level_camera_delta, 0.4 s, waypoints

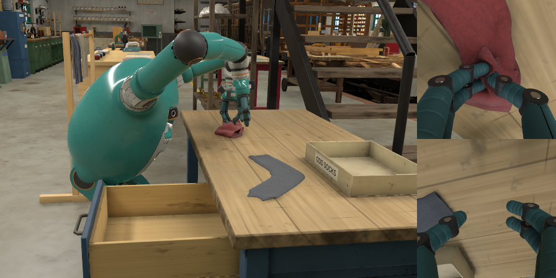R 137 311 1484, 17 99 2, 1 -3 100, 51, tips 0 -35 145, 12 33 146, -12 33 146. L 102 374 1727, -1 100 -1, 87 0 -49, 0, tips 0 8 145, 12 -5 146, -12 -7 146. Base. Camera 1240, 0 25 97, 100 -2 0

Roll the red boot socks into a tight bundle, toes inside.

R500500500500500500501t500500500i500500500m500500500 L501511527500475500500t500475485i500519490m500520490 B500500500
